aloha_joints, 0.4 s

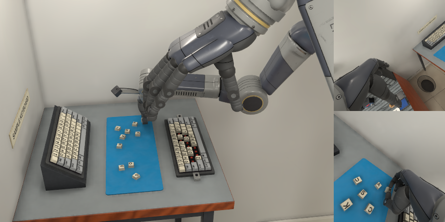R joints 16 37 -15 57 -28 -86 80, 566 -388 21, 0 0 -100, 11 -99 0, 4, tips 18 33 106, 18 59 108, 6 44 68, -10 40 60, -21 39 55. L joints 54 94 -36 99 75 -115 35, 454 274 474, 0 0 -100, -100 0 0, 96, tips 15 12 123, 21 -106 124, 4 -106 125, -12 -107 122, -28 -104 102. Torso joints 675. Base. Camera 498 743 750, -1 -85 -52, -100 1 0
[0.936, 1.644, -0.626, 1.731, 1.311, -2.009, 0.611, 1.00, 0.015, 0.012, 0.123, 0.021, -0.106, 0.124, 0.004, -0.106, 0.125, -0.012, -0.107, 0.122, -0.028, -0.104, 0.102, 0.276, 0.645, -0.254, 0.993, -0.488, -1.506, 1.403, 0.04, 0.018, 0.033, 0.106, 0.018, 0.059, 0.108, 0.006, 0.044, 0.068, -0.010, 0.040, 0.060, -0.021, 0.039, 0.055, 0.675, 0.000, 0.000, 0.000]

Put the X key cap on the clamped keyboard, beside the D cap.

[0.935, 1.643, -0.627, 1.730, 1.310, -2.008, 0.610, 1.00, 0.015, 0.012, 0.123, 0.021, -0.106, 0.124, 0.004, -0.106, 0.125, -0.013, -0.107, 0.122, -0.028, -0.104, 0.102, 0.404, 0.379, -0.317, 1.424, -0.358, -1.335, 0.840, 0.01, 0.018, 0.038, 0.104, 0.019, 0.053, 0.105, 0.006, 0.044, 0.065, -0.010, 0.040, 0.058, -0.021, 0.040, 0.053, 0.675, 0.000, 0.000, 0.000]
